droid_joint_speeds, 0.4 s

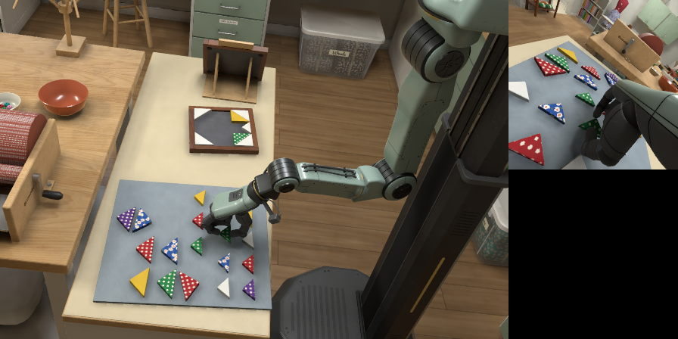R joints -19 -11 118 -12 -72 19, 486 116 35, 0 0 -100, 100 -1 0, 12, tips 23 33 129, 23 78 130, 8 52 81, -13 50 72. Torso joints 671. Base. Camera 514 1056 1169, -6 -73 -68, -99 -4 13

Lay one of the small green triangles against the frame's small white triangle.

[0.27, -0.05, 0.18, -0.10, -0.17, 0.16, 0.92, 0.000, 0.000, 0.000, 0.000, 0.000, 0.000, 0.000, 0.000, 0.000, 0.000, 0.000, 0.000, 0.000, 0.000, 0.000, 0.000]
